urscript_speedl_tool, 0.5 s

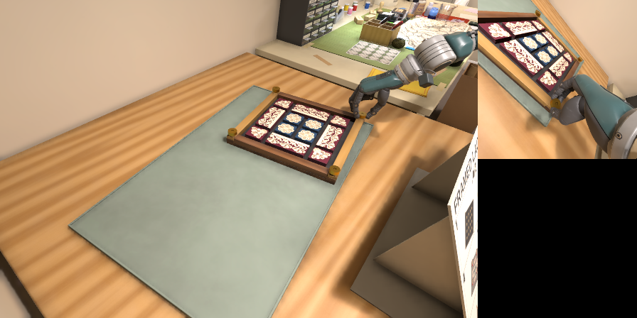R 381 474 750, -4 100 2, -95 -4 32, 14, tips 14 33 124, 24 62 125, 6 62 125, -10 43 57, -22 42 51. Base. Camera 522, 2 66 75, 100 -3 0

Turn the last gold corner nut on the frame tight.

speedl(in_tool([0.003, 0.000, -0.002, 0.00, -0.03, 0.92]), a=5)
rq_move(254)
set_thumb([0.001, 0.002, -0.001])
set_index([0.000, 0.000, 0.000])
set_middle([0.000, 0.000, 0.000])
set_ring([0.001, 0.001, -0.002])
set_little([0.000, 0.000, 0.000])
set_base([0.000, 0.000, 0.000])
